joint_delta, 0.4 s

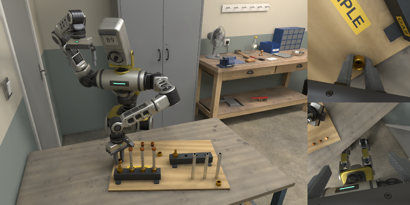R joints 164 18 -122 75 -25 110 -132, 324 -108 473, 0 0 -100, 0 -100 0, 110. L joints 98 23 -113 88 -81 70 -68, 476 89 26, 0 0 -100, 77 -64 0, 21. Torso joints 400. Base. Camera 1322 394 770, -89 -14 -43, -15 99 -1

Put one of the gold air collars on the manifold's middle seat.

L535577504557506523476479 B500500500
